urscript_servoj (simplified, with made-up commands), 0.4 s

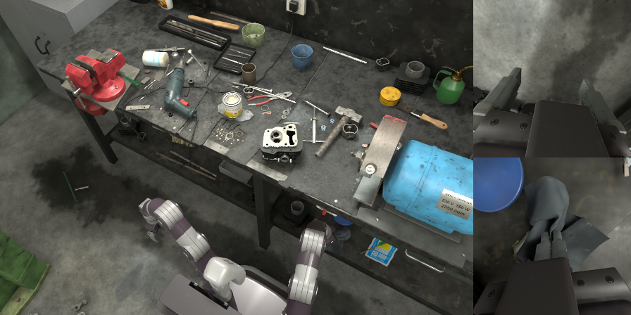R joints -15 35 17 98 121 -23 -78, 532 -143 19, 37 -25 -89, -56 -83 1, 6. L joints 80 24 6 109 0 40 22, 128 561 86, 0 0 -100, 98 21 0, 94. Torso joints 33. Camera -276 -301 1763, 45 37 -81, 54 -84 -8
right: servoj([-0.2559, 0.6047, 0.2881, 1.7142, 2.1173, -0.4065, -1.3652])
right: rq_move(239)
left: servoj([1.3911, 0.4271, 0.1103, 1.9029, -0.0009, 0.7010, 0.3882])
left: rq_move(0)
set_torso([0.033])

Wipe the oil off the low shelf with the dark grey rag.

right: servoj([-0.3038, 0.6249, 0.2857, 1.7004, 2.1061, -0.3942, -1.3728])
right: rq_move(248)
left: servoj([1.3907, 0.4269, 0.1099, 1.9026, -0.0021, 0.7020, 0.3899])
